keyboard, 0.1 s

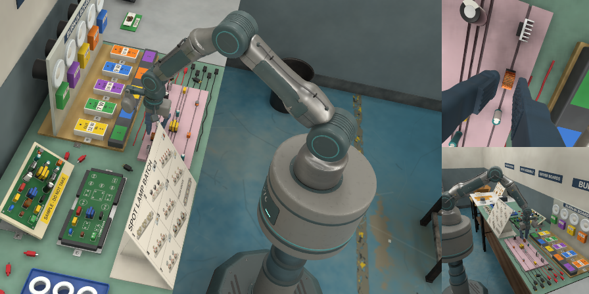R -36 1465 1420, -1 100 0, -99 -1 14, 22. Base. Camera 1523, 11 73 68, 99 -15 0

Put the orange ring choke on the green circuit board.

> f6
